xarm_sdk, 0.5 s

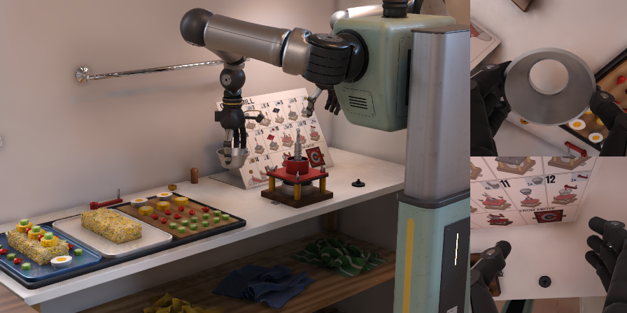R 577 -297 216, 25 0 -97, 0 -100 0, 91, tips 0 -55 145, 23 54 147, 0 54 147, -23 54 147. L 529 144 146, 1 0 -100, -60 80 -1, 86, tips 0 54 145, 23 -44 147, 0 -50 147, -23 -42 147. Base. Camera -1203 1620 748, 73 -63 -26, -65 -76 0
right.set_servo_cartesian([576.8, -297.1, 215.7, -179.9, -14.3, 0.0])
right.set_gripper_position(617)
right.move_thumb(0.0, -55.4, 144.9)
right.move_index(23.0, 53.8, 146.6)
right.move_middle(0.0, 53.8, 146.7)
right.move_ring(-23.0, 53.6, 146.8)
left.set_servo_cartesian([528.8, 144.1, 146.3, -179.5, 0.5, -143.3])
left.set_gripper_position(582)
left.move_thumb(0.0, 54.3, 144.6)
left.move_index(23.0, -44.3, 146.6)
left.move_middle(0.0, -49.8, 146.5)
left.move_ring(-23.0, -42.4, 146.5)
base.move(0.0, 0.0, 0.0)

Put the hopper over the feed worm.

right.set_servo_cartesian([576.8, -297.3, 215.4, -180.0, -14.4, 0.0])
right.set_gripper_position(620)
right.move_thumb(0.0, -54.9, 144.9)
right.move_index(23.0, 54.1, 146.6)
right.move_middle(0.0, 54.9, 146.6)
right.move_ring(-23.0, 54.0, 146.8)
left.set_servo_cartesian([472.6, 75.1, 230.9, -179.9, 0.2, -143.1])
left.set_gripper_position(481)
left.move_thumb(0.0, 36.0, 144.7)
left.move_index(23.0, -32.5, 145.7)
left.move_middle(0.0, -36.9, 146.6)
left.move_ring(-23.0, -31.6, 145.6)
